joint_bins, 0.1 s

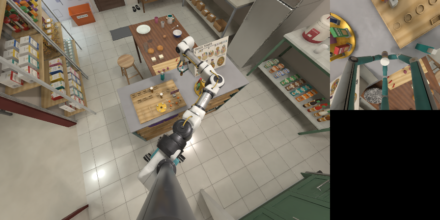R joints 78 90 -72 81 89 -95 -9, 394 -749 170, 1 -1 -100, 100 0 1, 22, tips 0 -17 198, 14 9 199, -15 9 199. Torso joints 402. Base. Head -50 68. Camera 24 -57 1042, 24 -28 -93, -76 -65 0

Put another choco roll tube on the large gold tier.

135 136 123 131 129 125 123 10 128 128 128 128 128 128 128 128 128 127 128 128 128 128 128
